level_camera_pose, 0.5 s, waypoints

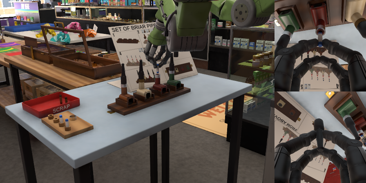R 144 218 1266, -34 94 3, -7 0 -100, 6, tips 19 -12 145, 18 10 146, -18 5 145, -18 -4 144. L 63 262 1144, -18 93 32, -87 0 -48, 4, tips 18 9 146, 18 -10 146, -18 -5 145, -18 6 145. Base. Camera 401, -1 32 95, 100 3 0
R536554567466594503493500400006t500500500i500500500m500500500r500500500 L516565536482593532413500452004t500500500i500500500m500500500r500500500 B500500500

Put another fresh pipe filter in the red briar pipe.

R536554567466594503493500400000t499530482i499453459m500459465r500541465 L516568536482593532413500452000t500489496i500516494m500514493r500486493
